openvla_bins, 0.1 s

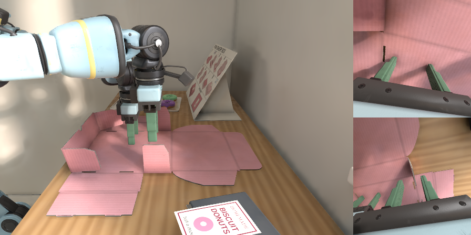R -56 35 615, 2 93 36, 2 36 -93, 40. L -143 60 847, 0 94 35, 1 35 -94, 70. Base. Camera 368, 0 -94 -35

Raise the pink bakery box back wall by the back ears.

128 128 128 128 128 128 93 128 128 128 128 128 128 162 128 128 128
